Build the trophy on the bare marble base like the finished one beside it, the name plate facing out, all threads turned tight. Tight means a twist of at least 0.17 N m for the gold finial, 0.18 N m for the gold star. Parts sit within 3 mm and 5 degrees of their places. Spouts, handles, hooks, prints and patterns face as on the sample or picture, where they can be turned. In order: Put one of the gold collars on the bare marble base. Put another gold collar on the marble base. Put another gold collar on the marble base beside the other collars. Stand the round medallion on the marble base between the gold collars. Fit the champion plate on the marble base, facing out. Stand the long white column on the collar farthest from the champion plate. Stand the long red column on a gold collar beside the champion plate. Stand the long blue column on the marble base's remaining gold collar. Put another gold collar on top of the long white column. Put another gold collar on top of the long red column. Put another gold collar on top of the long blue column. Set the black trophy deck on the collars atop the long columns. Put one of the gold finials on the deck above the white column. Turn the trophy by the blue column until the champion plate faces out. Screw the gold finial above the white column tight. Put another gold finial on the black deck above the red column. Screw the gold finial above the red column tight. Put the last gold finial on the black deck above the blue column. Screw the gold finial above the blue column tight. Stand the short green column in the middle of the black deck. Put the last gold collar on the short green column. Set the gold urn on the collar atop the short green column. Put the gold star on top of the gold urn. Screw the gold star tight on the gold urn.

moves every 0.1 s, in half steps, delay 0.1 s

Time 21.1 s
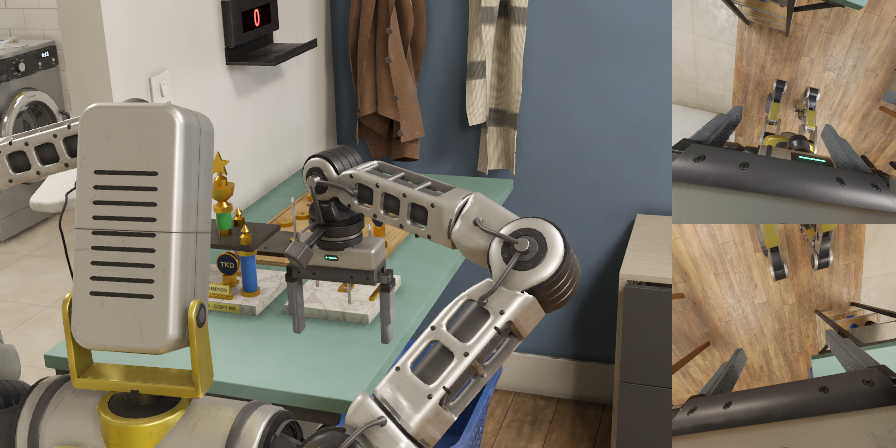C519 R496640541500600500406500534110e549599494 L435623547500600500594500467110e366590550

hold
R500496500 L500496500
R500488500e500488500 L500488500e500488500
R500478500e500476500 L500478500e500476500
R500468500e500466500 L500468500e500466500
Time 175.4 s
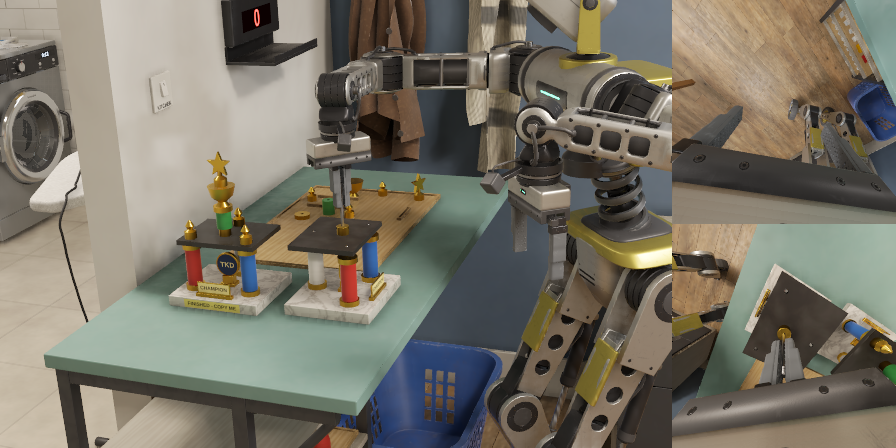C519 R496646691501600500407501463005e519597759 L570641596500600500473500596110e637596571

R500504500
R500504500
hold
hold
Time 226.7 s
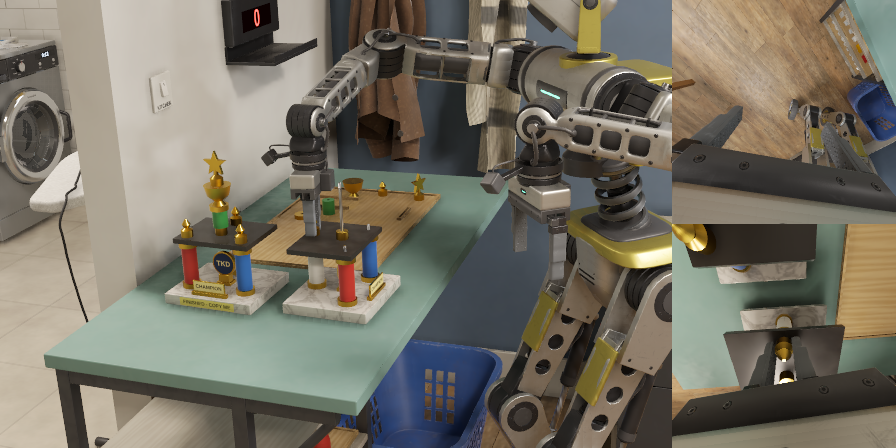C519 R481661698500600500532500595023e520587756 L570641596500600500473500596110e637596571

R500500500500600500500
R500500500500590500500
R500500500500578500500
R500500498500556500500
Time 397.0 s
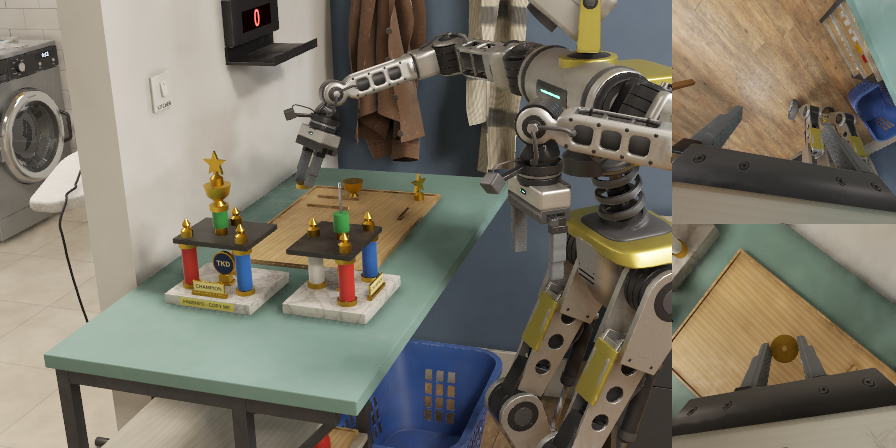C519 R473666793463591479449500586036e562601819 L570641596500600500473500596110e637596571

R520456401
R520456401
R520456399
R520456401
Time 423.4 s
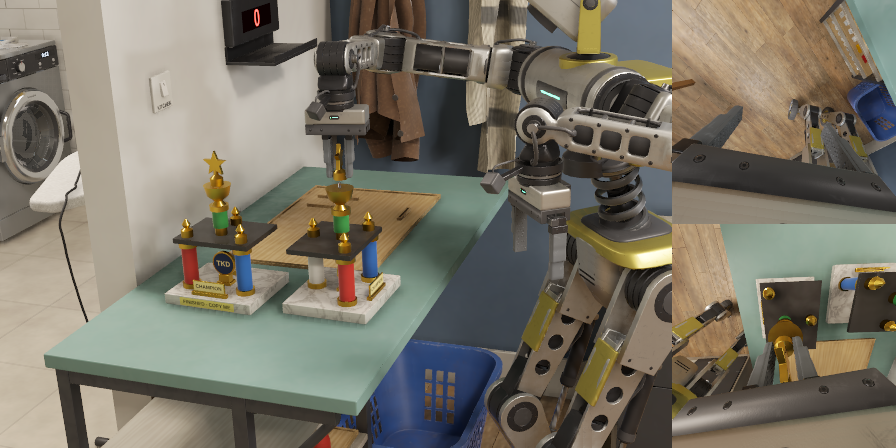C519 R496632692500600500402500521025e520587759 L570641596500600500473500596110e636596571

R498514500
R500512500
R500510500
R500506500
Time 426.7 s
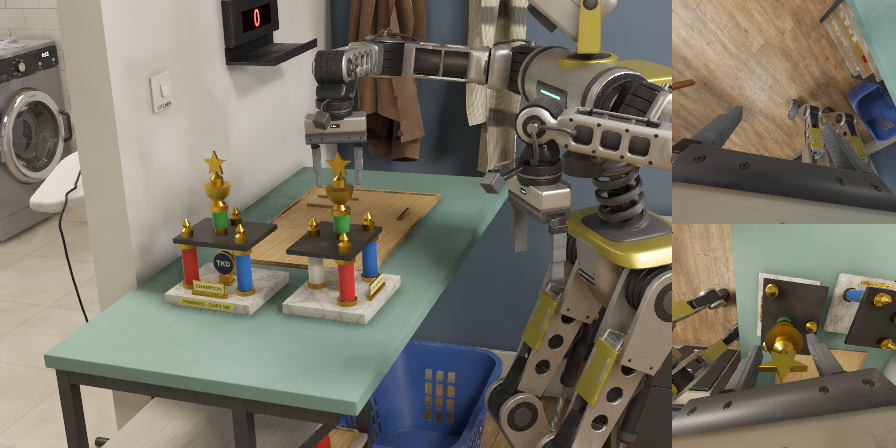C519 R495636692501600501400501494062e519589759 L570641596500600500473500596110e637596571

R500500500500394500500
R500498500500394500500
R500498500500394498500
R500500500500402498500
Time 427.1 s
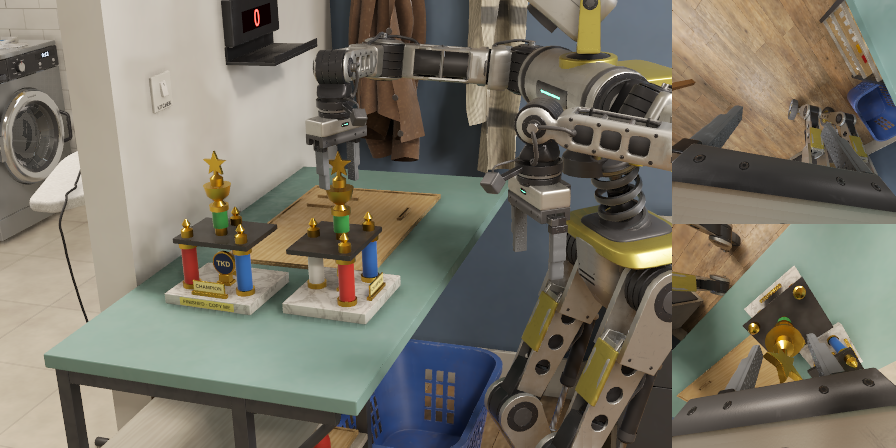C519 R495636692500600501434500425062e519590759 L570641596500600500473500596110e637596571

R500500500500440500500
R500500500500478500500
hold
R500500500500500500460
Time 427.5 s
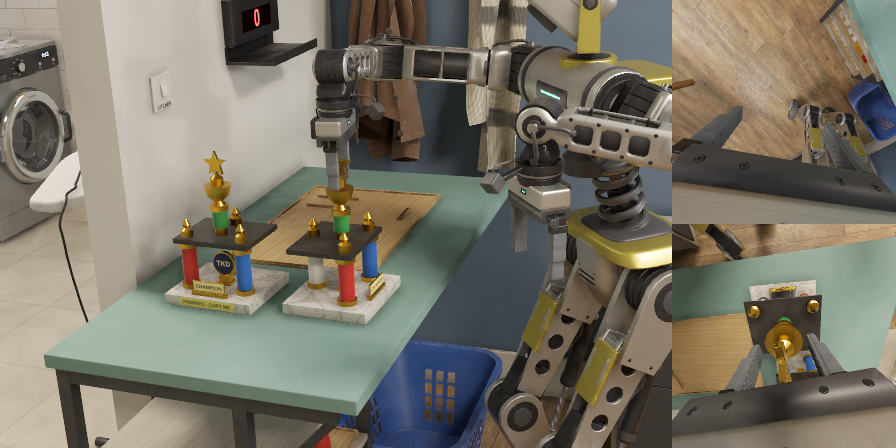C519 R495635692500600500475501403062e519591759 L570641596500600500473500596110e637596571

R500500500500500500460
R500500500500500500460
R500500500500502500470
hold
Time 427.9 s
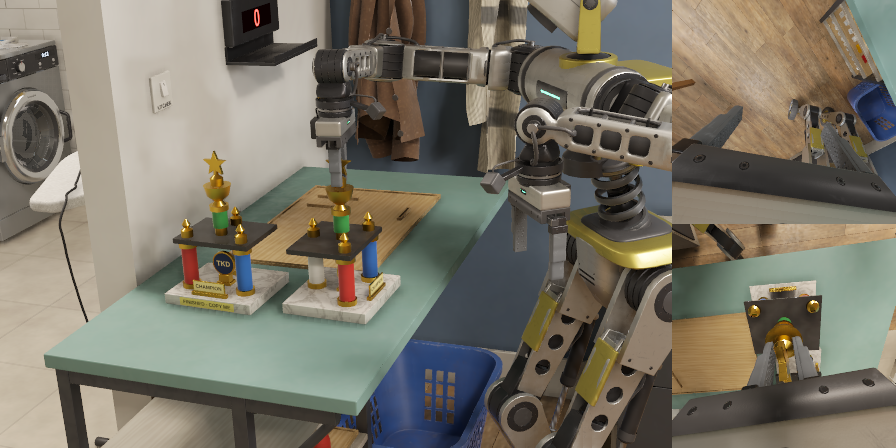C519 R495635692501600500475501403025e519591759 L570641596500600500473500596110e637596571

R500500500500500500500
R500500500500506500500
R500500500500544500500e500494500
R500500500500584500500
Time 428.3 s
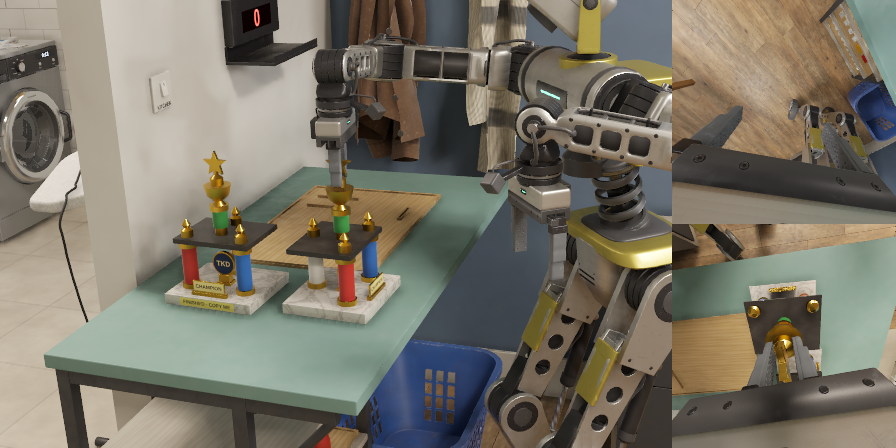C519 R495635692500600500473501404025e519591759 L570641596500600500473500596110e637596571

R500500500500602500500
R500500500500604500500
R500500500500606500500
R500500500500606500500
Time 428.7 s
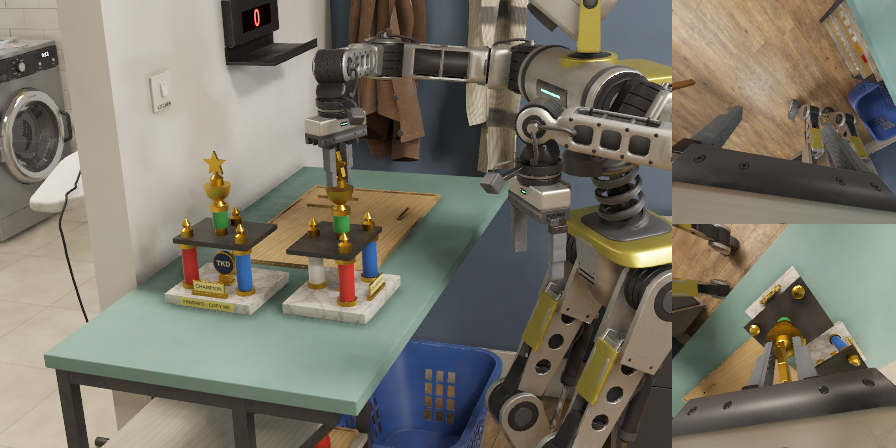C519 R495635692501600500418501443025e519590759 L570641596500600500473500596110e637596571

R498500498502606502500e502492500
R498502498502606500500
R498502498500606500500
R498502498500604502500
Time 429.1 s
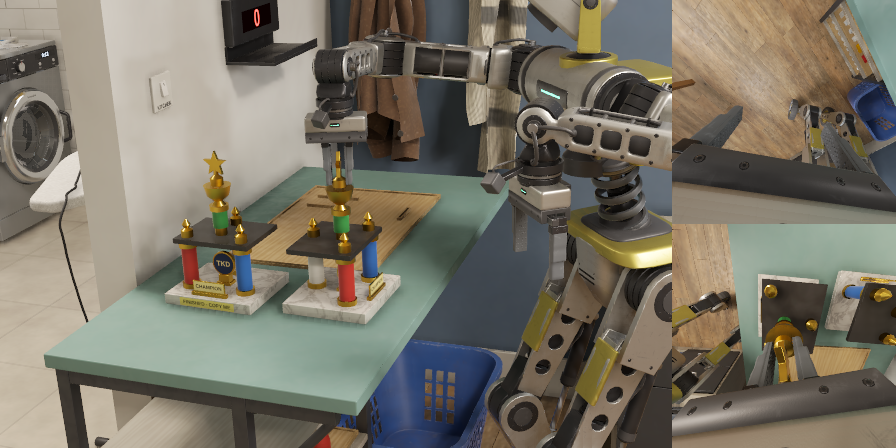C519 R495635692501600500402501518025e520589759 L570641596500600500473500596110e637596571

R498502498500604502500
R498502498500606502500e503488503
R498502498500606502500
R498502500500604502500
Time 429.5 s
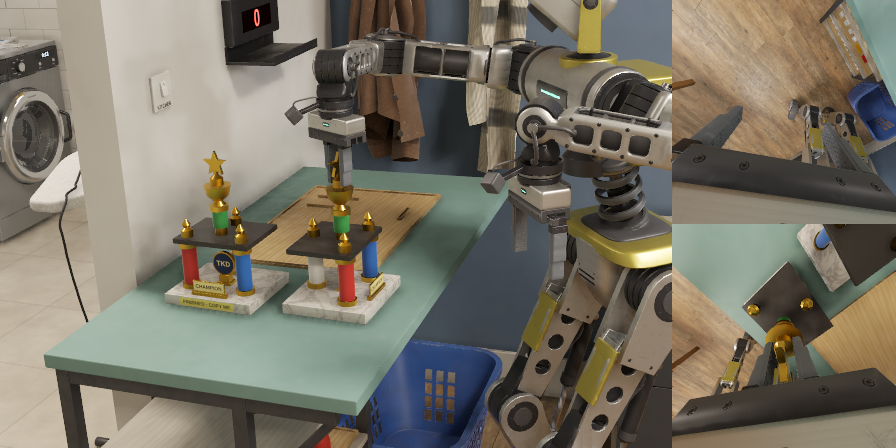C519 R495635692501600500443500582025e520588759 L570641596500600500473500596110e637596571

R498502500500596500500
R498502500502582500500
R498502500502558500500
R498500500500536500537
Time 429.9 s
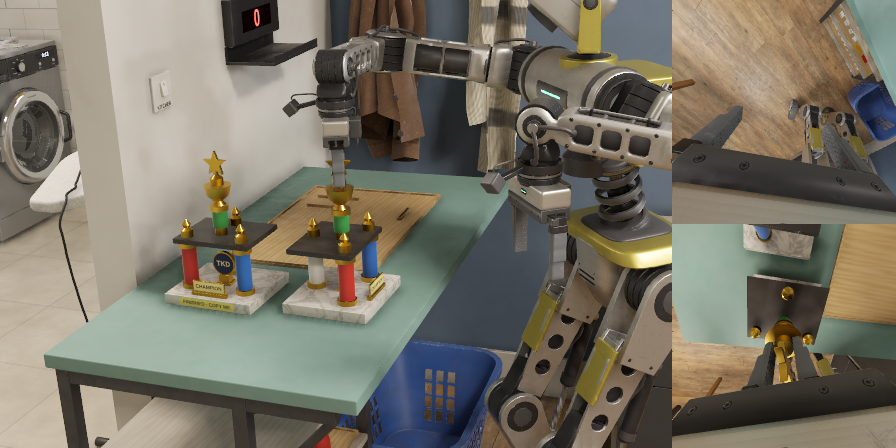C519 R495635692501600500510500600025e520586759 L570641596500600500473500596110e637596571

R498500500500518500500
hold
hold
R500500500
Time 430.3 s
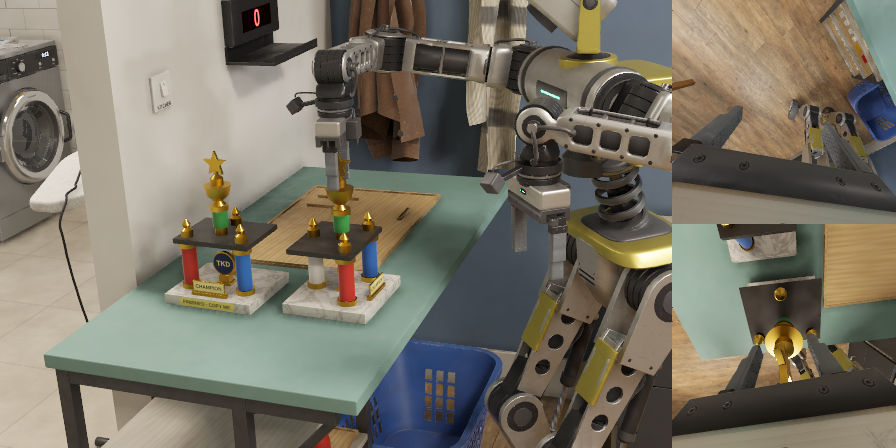C519 R495636692501600500527500596062e520586760 L570641596500600500473500596110e636596571

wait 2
R500500500500456500500
R500500500500412500500
R500500500500394500500
R500502500500394500500
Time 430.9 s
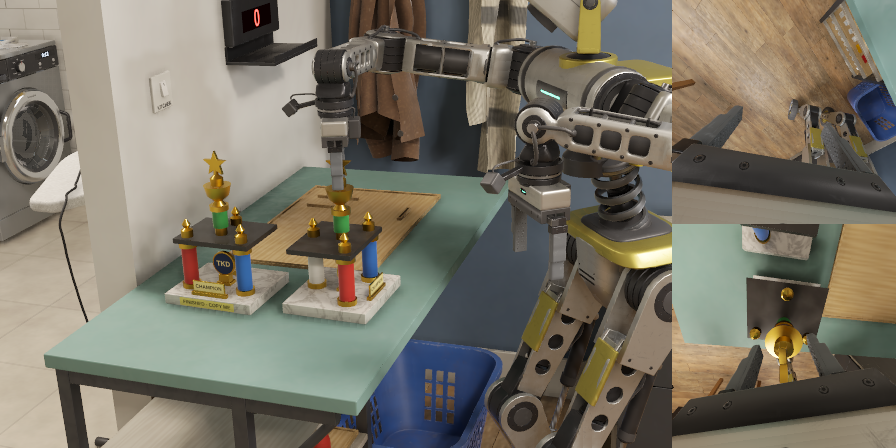C519 R495635692501600500495500600062e520587759 L570641596500600500473500596110e637596571

R500502502500394500500
R500500500500392500500
R500500500500392500500
R500500500500394500500
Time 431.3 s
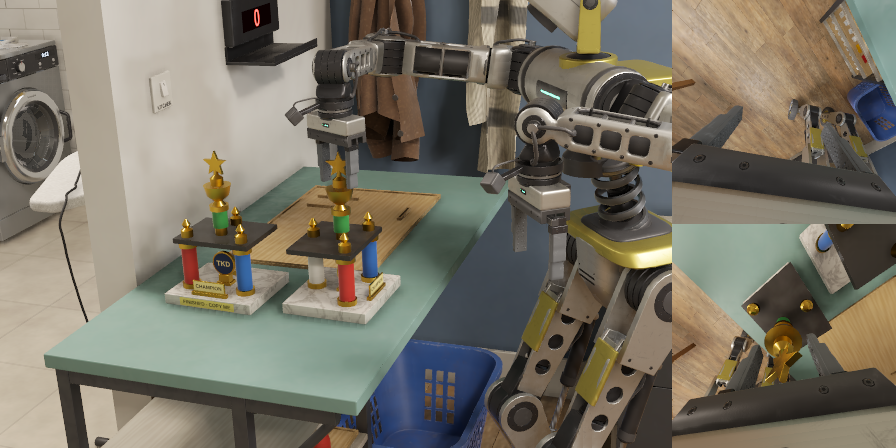C519 R495636692500600501425500566062e520588759 L570641596500600500473500596110e637596571

R500500500500394500500
R500500500500392498500
R500502500500392498500
R500500500500394500500
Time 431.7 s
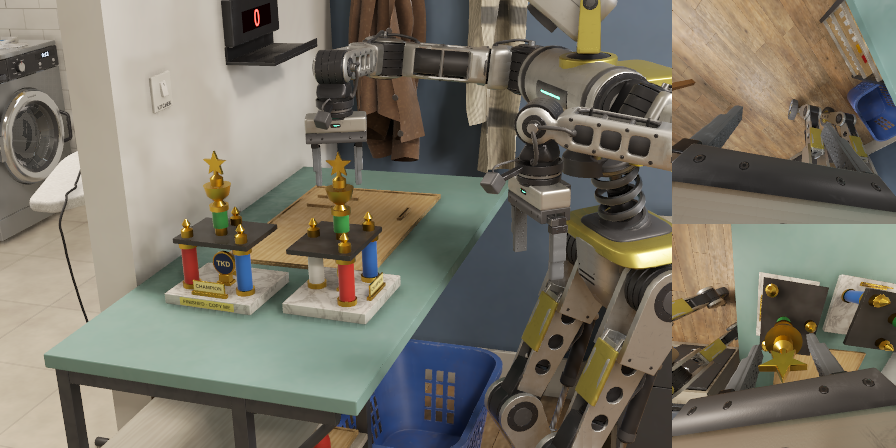C519 R495636692500600501400500492062e519590759 L570641596500600500473500596110e637596571

R500500500498394500500e500496502
R500500498498394498500
R500500500500392500500
R500500500500400500500
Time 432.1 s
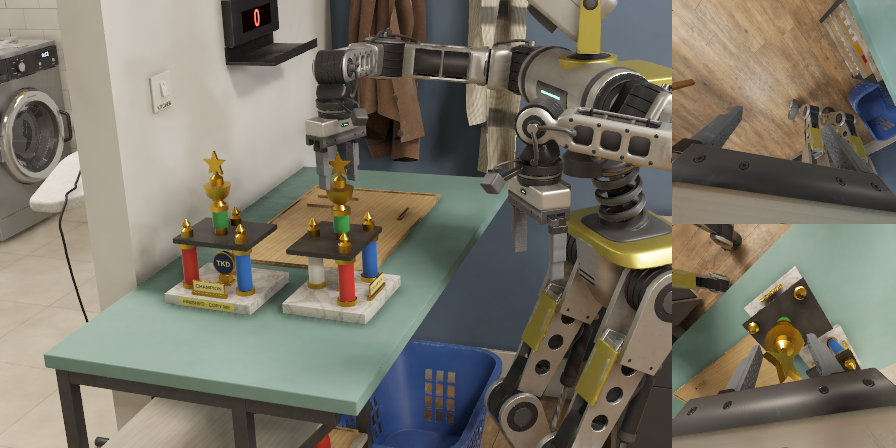C519 R495636692500600500436500423062e519590759 L570641596500600500473500596110e637596571

R500500500500438500500
R500500500500478500500
hold
R500500500500500500460
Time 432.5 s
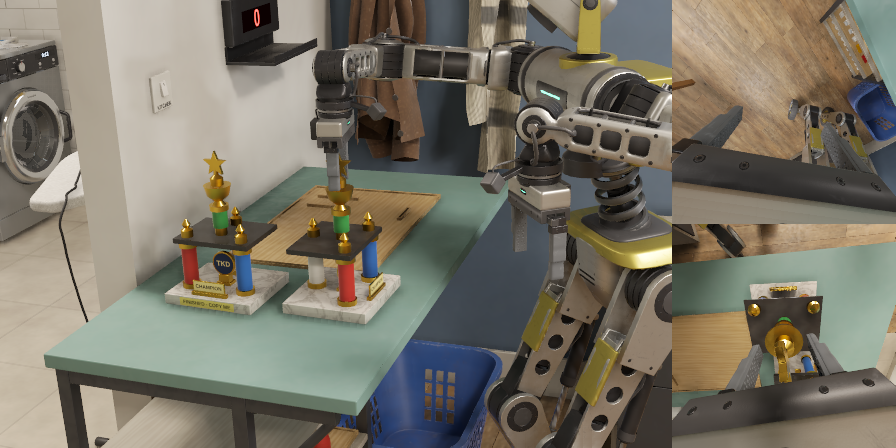C519 R495636692500600500479500402062e519590759 L570641596500600500473500596110e636596571

R500500500500500500460
R500500500500500500460
R500500500500500500473
R500500500500508500500
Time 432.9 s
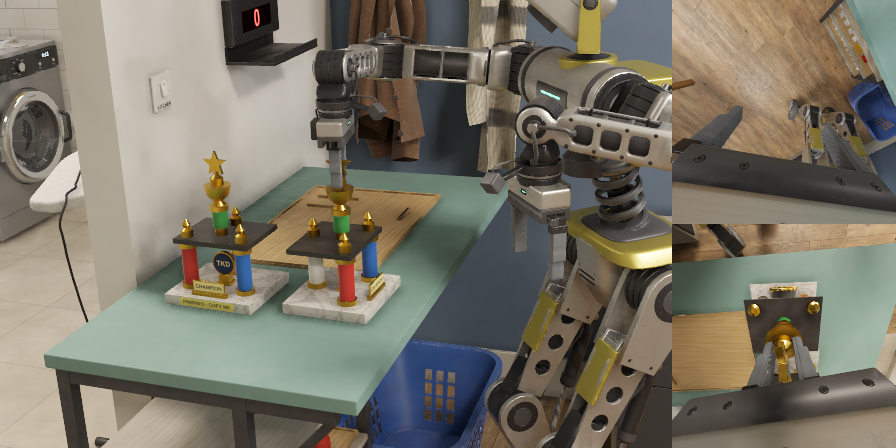C519 R495636692500600500479500402025e519591759 L570641596500600500473500596110e636596571

R500500500500546500500
R500500500500584500500
R500500500500602500500
R500500500500606500500
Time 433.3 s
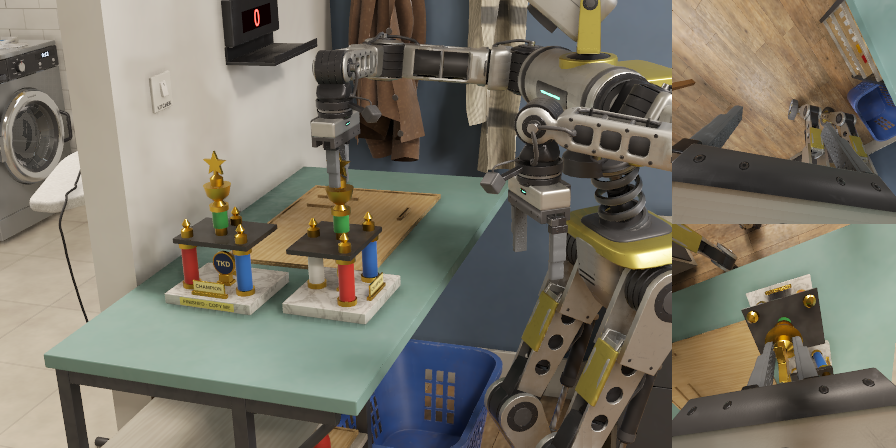C519 R495636692500600500449500414025e519590759 L570641596500600500473500596110e636596571

R500500500500608500500
R500500498500608500500
R500500498500606500500
R498500498500606500500
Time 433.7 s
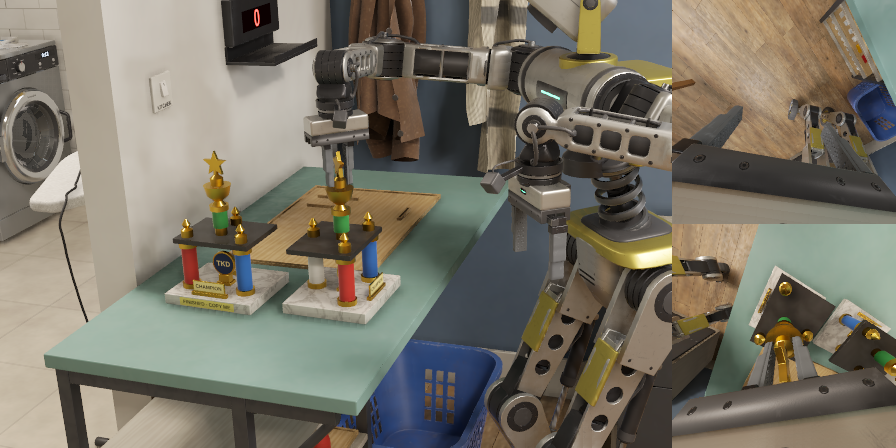C519 R495636692500600500403500476025e520590759 L570641596500600500473500596110e636596571

R498500498502608500500e502488500
R498500498502608500500
R498500498500606500500
R498500498500606502500
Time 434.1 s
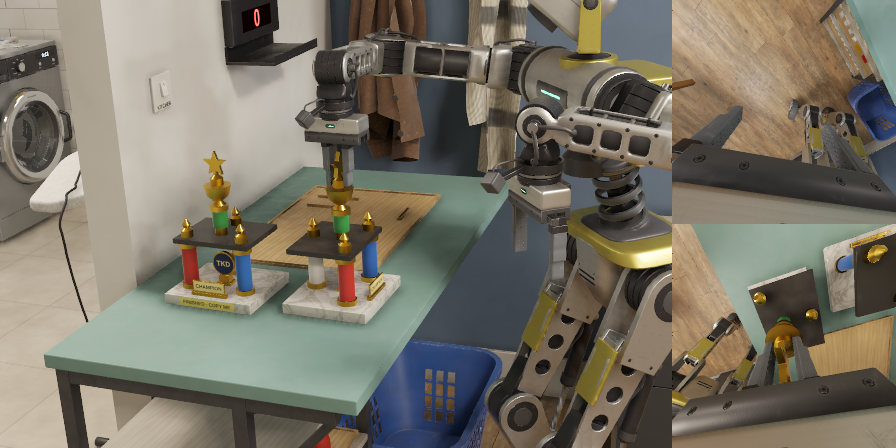C519 R495636692501600501415500553025e520588759 L570641596500600500473500596110e637596571

R498500498500608502500
R496500499500606502500
R496500499500596502500
R496500501500582502500
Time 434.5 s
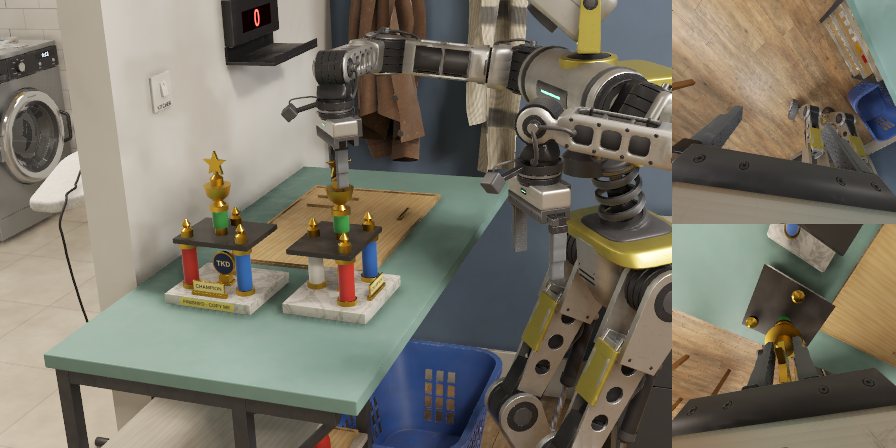C519 R496636692501600500478500598025e520587759 L570641596500600500473500596110e637596571

R496500501500560502500
R496500501502538502537
R496500501502518500500
hold
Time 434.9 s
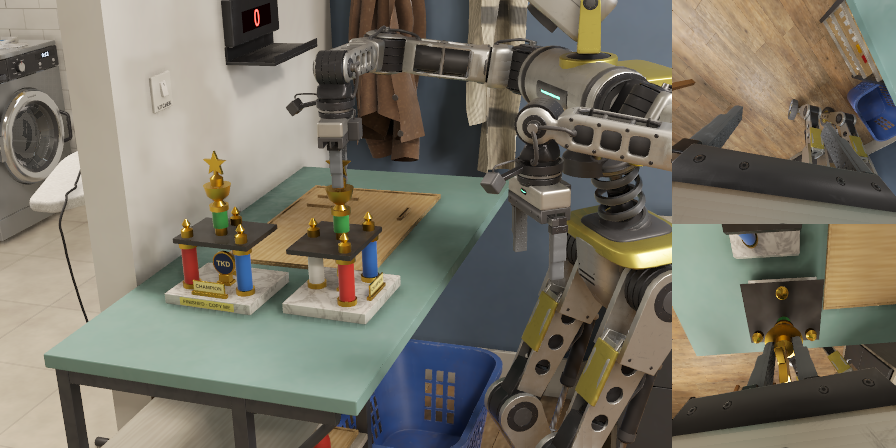C519 R496636692501600500524500597026e520587759 L570641596500600500473500596110e637596571

hold
hold
hold
R500500500500456500500
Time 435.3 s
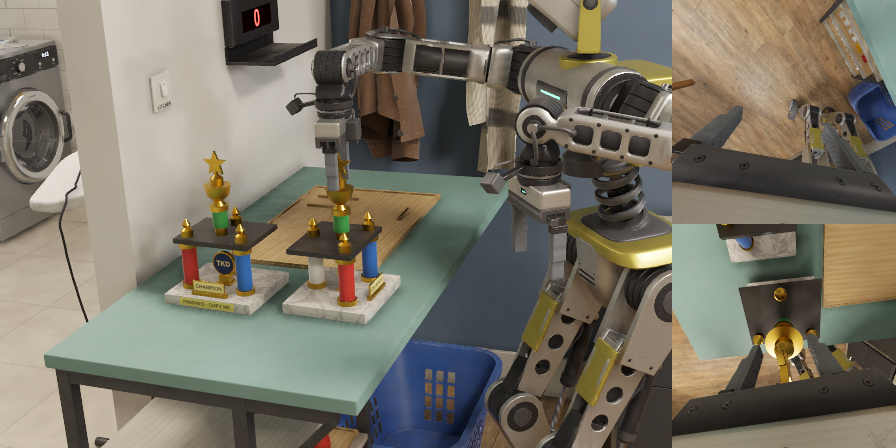C519 R495636692501600500526499596062e520587759 L570641596500600500473500596110e637596571

R500500500500412500500
R500502500500396498500
R500502500500396498500
R498500500498394500500
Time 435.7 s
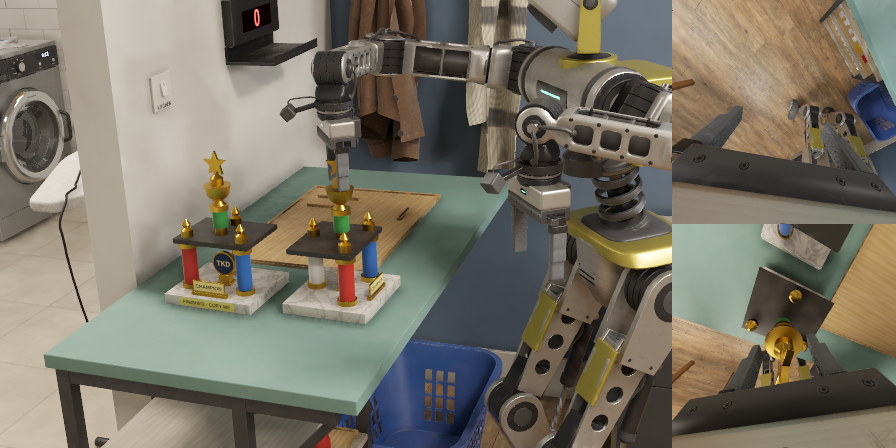C519 R495636692501600501466500594062e520588759 L570641596500600500473500596110e637596571

R500498500498394500500
R500500502500394500500e500498502
R500500500500394500500
R500500500500394500500
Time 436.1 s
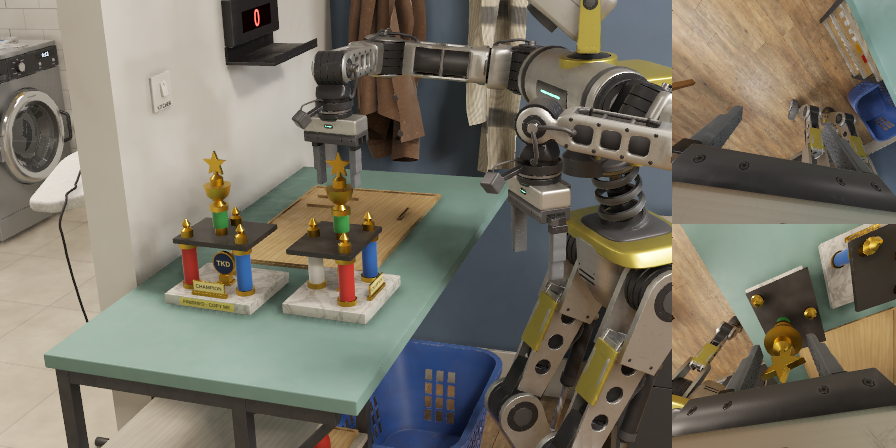C519 R495636692501600501409500542062e520589759 L570641596500600500473500596110e637596571

R500500500500394500500
R500500500498394498500
R500500500498394498500
R500500500500396500500
